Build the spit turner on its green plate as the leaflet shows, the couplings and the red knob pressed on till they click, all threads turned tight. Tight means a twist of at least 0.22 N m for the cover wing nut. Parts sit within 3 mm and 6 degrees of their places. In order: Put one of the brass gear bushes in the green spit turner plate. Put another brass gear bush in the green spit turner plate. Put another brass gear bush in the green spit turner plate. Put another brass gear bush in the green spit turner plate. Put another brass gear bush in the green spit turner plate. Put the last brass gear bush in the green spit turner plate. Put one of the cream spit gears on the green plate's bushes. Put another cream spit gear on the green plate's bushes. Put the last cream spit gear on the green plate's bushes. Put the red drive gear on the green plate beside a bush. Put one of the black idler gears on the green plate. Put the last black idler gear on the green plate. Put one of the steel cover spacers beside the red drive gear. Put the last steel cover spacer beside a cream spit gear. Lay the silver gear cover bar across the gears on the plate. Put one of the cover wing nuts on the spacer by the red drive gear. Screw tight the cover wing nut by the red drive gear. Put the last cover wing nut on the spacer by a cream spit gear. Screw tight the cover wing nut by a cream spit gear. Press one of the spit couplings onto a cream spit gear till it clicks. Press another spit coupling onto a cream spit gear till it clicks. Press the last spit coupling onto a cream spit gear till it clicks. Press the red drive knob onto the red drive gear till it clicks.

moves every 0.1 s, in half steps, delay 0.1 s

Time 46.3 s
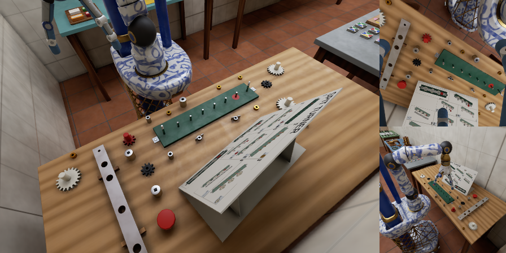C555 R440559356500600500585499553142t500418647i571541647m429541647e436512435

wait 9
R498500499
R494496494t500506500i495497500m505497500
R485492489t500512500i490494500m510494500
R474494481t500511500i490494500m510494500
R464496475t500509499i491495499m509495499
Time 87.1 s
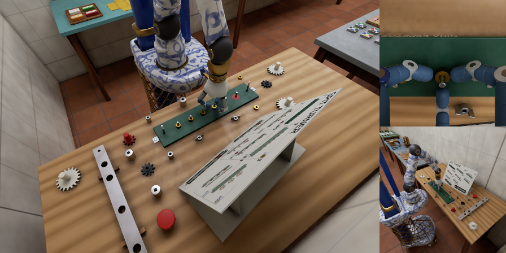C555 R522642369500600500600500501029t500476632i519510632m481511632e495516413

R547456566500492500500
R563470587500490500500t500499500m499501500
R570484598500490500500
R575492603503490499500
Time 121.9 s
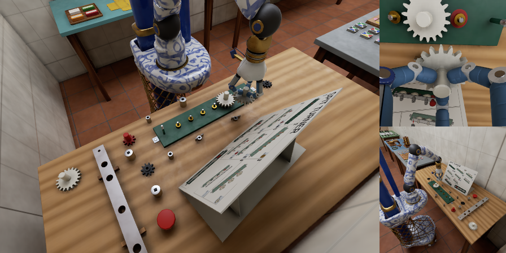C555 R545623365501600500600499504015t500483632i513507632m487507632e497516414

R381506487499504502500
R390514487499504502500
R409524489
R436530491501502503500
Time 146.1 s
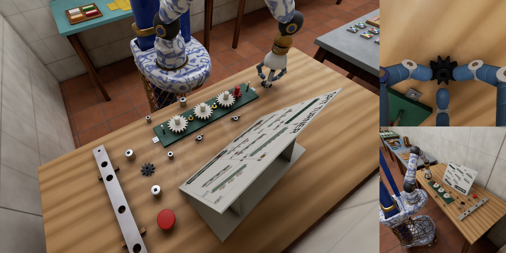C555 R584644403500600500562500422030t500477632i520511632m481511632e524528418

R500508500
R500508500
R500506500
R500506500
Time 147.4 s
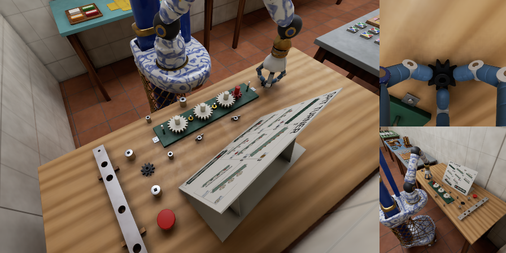C555 R584646403500600500562500422030t500477633i520512633m480512632e526529418

Rt500505500i496497500m504497500
R498502499
Rt500505500i496497500m504497500
Rt500504500m504498500
Ri501501500m504498500
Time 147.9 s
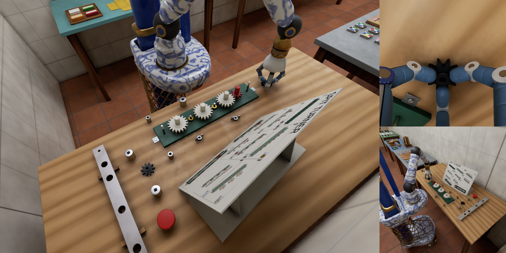C555 R584647402500600500562500422020t500482632i516509632m484509632e526529418

Rt500498500m504498500
Rm504498500
Rt500500499i499499500m500499500
Rt500504499i496497498m502499498
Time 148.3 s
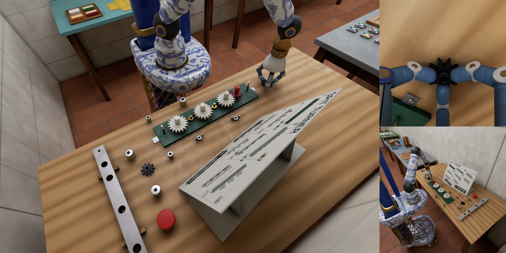C555 R584647402500600500562500422018t500482632i517510632m488507632e526529418

R500502500i495497498m503499498
hold
Rm503498498
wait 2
R500488500
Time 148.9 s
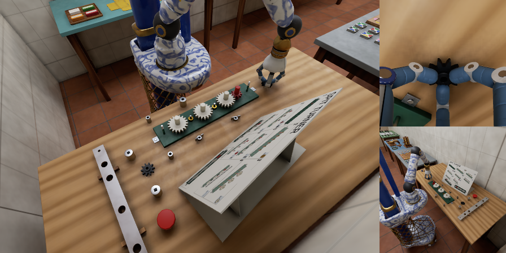C555 R584647402500600500562500422015t500484632i515509632m489507631e526529418

R500474500500498500500
R495456497500492500500
R486442492500486500500
R465434480500478500500
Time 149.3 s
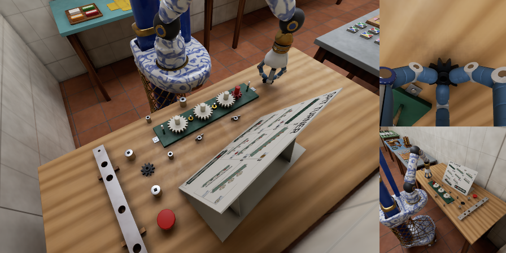C555 R583640402500600500565500424015t500484632i515509632m489506631e523527418

R445432468500470500500
R424444456500466500500
R412460449500462500500t500503498m502499499
R402476446501460503500
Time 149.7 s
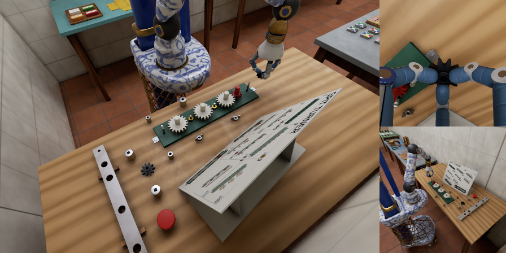C555 R570627395501600500581499441015t500484632i515509632m489506631e509519419

R398488444501458503500
R399494442499458502500
R399498442499458502500
R399500442499460502500
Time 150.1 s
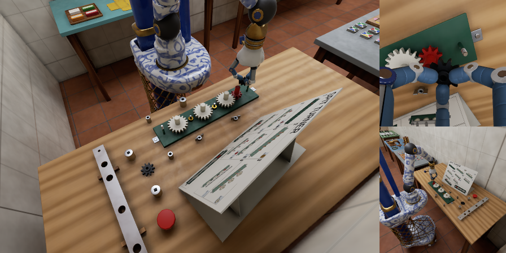C555 R548624383501600500595499468014t500484632i515509632m489506631e496514421

R401502443499462502500
R404504447499466502500
R416510454499472502500
R443530467499482502500
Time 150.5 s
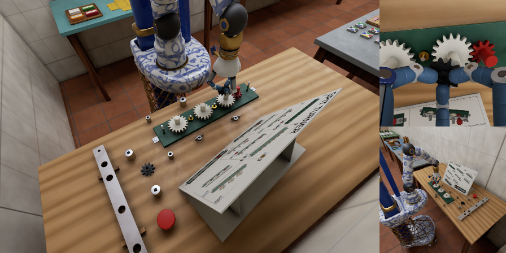C555 R527625372501600500600499495014t500484632i515509632m489506631e488512422

R469544482499490502500
R490540494
R498528499
R500514500
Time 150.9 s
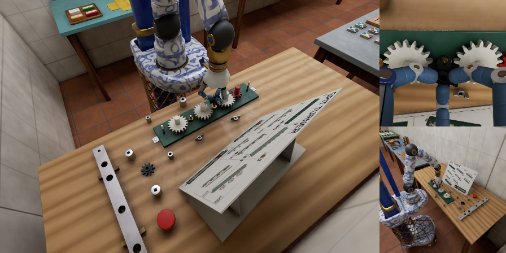C555 R521633369500600500600500502014t500484632i515509632m489506631e488514417

Rt500504498i496498498
R500500500
hold
R500500500501500503500
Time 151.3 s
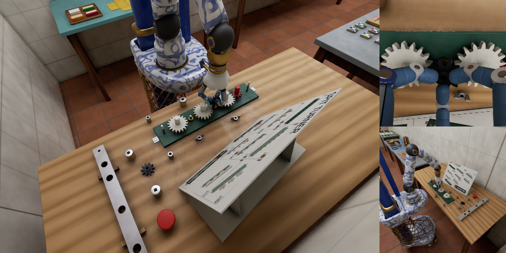C555 R521634369500600500600500502014t500485632i514510632m489506632e489514416

R502498501502500508500
R503498499501500514500
R504498498502500517500
R503498499502500517500
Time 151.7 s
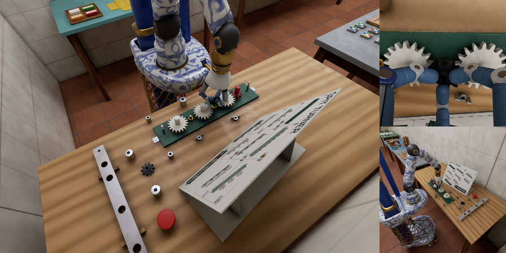C555 R521634369493600501600507502014t500485632i514510632m489507632e490515415

R503500499502500517500
R503500499502500517500
R501500498500500512500
R500498500500500504500
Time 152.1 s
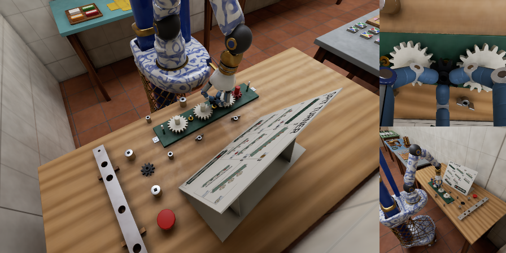C555 R522634368481598502598519502014t500485632i514510632m489507632e495517412

hold
R500500500
hold
R497502501500498500500
R497504501499496502500
